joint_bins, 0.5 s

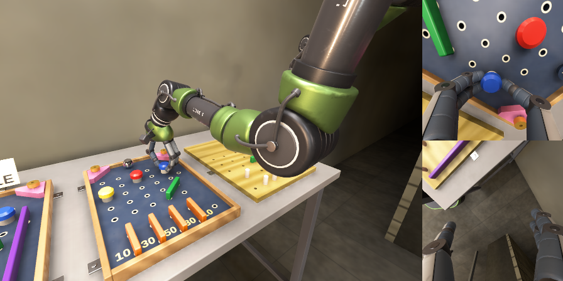R joints -14 73 3 10 -115 15, 684 -52 185, 0 0 -100, 100 0 0, 126, tips 0 -75 146, 12 74 147, -12 74 147. L joints 38 7 93 -16 -66 -153, 451 536 29, -1 -3 -100, 47 88 -4, 27, tips 0 22 145, 12 -22 146, -12 -22 146. Torso joints 723. Base. Camera -129 412 336, 93 -5 -36, -5 -100 0

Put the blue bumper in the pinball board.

128 123 139 129 122 129 255 128 128 128 128 128 128 128 128 128 128 129 121 127 134 130 24 128 128 128 128 128 128 128 128 128 128 128 128 128
